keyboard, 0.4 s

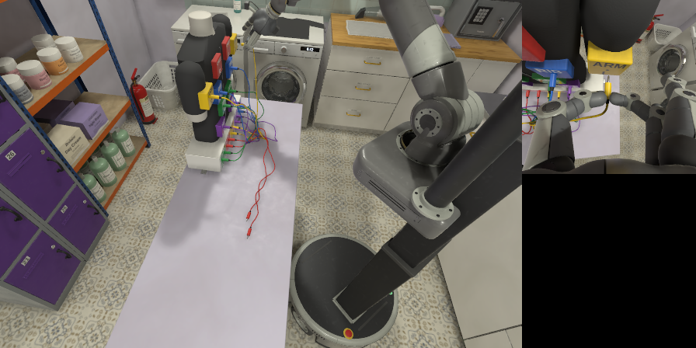R -46 517 1183, -56 79 24, 17 -17 97, 3, tips 0 -16 159, 30 95 176, 0 11 161, -30 95 176. Base. Camera 887, 3 76 64, 100 -3 0

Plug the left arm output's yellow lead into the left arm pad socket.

> a3 i1 q1 x3
